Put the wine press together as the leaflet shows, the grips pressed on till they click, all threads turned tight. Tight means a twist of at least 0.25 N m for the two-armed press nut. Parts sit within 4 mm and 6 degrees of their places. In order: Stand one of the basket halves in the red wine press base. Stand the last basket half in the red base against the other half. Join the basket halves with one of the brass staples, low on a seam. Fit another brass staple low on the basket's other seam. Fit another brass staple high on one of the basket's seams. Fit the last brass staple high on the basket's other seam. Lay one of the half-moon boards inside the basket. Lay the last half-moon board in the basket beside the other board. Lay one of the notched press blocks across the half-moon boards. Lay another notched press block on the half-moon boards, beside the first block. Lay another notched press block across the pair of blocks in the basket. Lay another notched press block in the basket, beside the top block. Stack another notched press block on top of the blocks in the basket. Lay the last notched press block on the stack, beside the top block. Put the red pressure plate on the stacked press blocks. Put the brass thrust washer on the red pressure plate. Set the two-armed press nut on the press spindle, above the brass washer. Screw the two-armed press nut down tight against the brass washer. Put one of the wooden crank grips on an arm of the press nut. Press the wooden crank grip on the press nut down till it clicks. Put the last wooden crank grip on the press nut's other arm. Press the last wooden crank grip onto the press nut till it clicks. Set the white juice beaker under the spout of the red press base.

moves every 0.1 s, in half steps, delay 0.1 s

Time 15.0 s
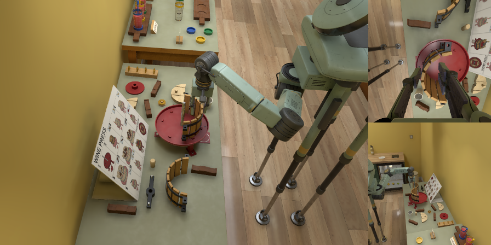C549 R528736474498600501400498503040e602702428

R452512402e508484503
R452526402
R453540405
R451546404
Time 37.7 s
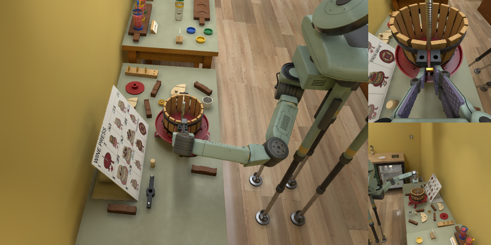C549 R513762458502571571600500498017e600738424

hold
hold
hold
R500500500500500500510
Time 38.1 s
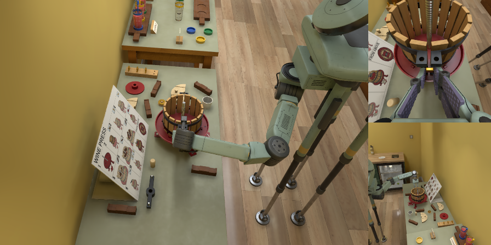C549 R513762458502574567600499498017e600737424

R500500500500500500509
hold
hold
hold
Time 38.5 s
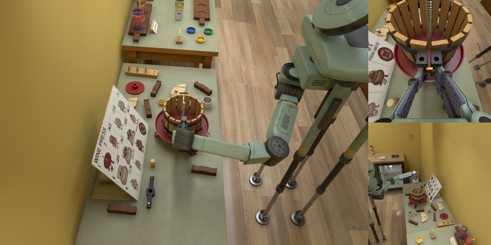C549 R513762458502574567600499498027e600737424

hold
R500494496
R501486487
R500470474
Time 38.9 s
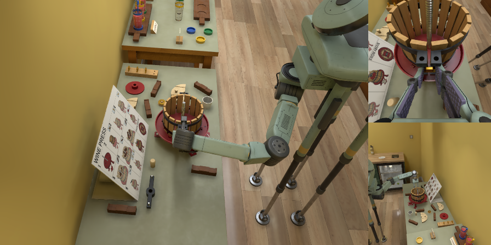C549 R513761458502574567600499498026e600737424

R498452461
R497430463500492500500
R498408477497482501500
R494404501497474501500
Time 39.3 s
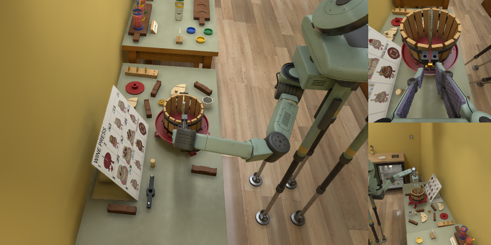C549 R513749451499574567600499502026e599731424

R486414527498470499500e518450497
R475440552498470499500e517460499
R463470578498470499500
R453490598498468499500
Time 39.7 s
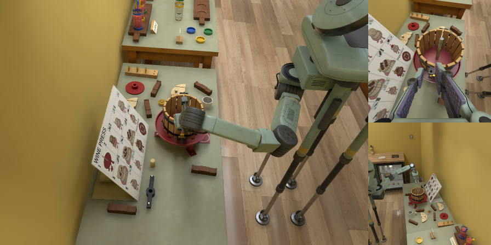C549 R509733458485576564597499523026e602720424

R448498607498468499500
R451500606498470499500
R449500609498468499500
R450502608498468499500
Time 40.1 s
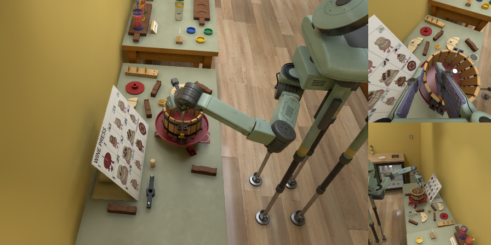C549 R498733481472577557589498545026e599716426

R450500608500468500500
R449500609499468502500
R449500605497470501500
R451502606498470499500
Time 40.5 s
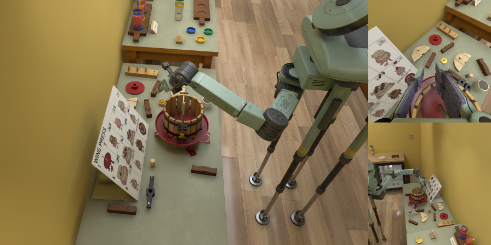C549 R488733504460578548576499565026e591707432

R452506604498468499500e441460557
R452516604497468501500e430486560
R454530594497470501500e430504560
R456546590498468499500e426520562
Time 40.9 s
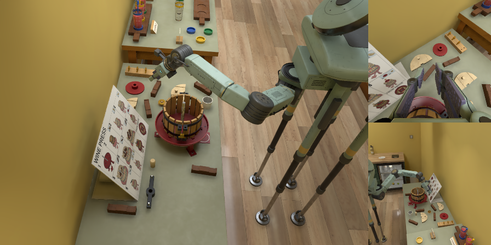C549 R477735526452580537560499580026e578699444

R461560582498468499500e434516565
R463572578500468500500e441508569
R464582574498468499500
R466586571498468499500
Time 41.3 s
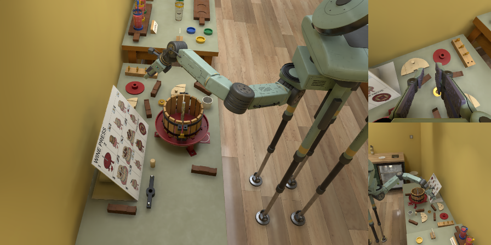C549 R469748543446581524539499592026e563702458

R467588572498468499500
R468586570498470499500
R471578562498474499500
R477562549498478499500
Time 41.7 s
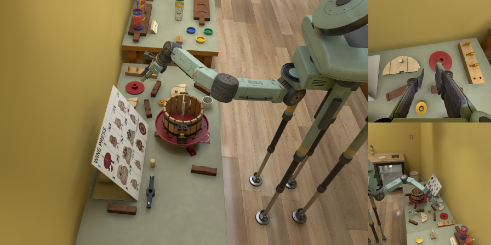C549 R462766558443582511518499598026e552706477

R484542533500486500500
R492524516500492500500
R497510505
hold
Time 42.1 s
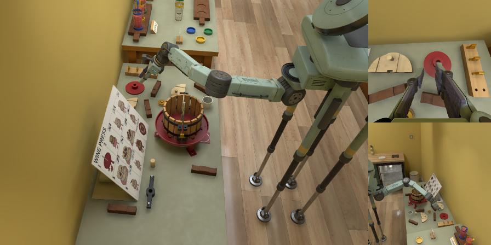C549 R459774564443582505508499600026e547711488

hold
B499498500
R500502500 B498493500
B496485500
B493477500
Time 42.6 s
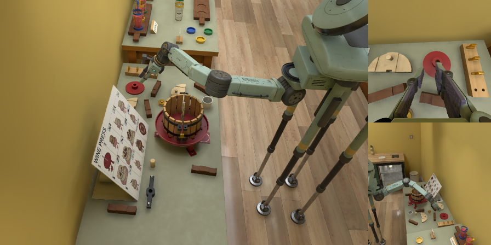C549 R460774565443582505508499600026e547711490

B491470500
B489465500
B488462500
B488462501
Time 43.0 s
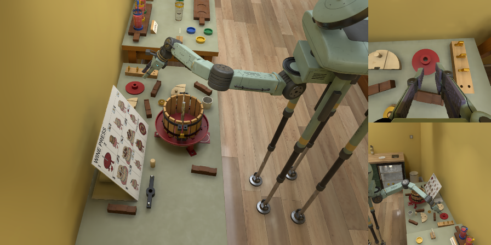C549 R464774577443582505508499600026e551711502

B489463501
B489464500
B490468500
B492474500
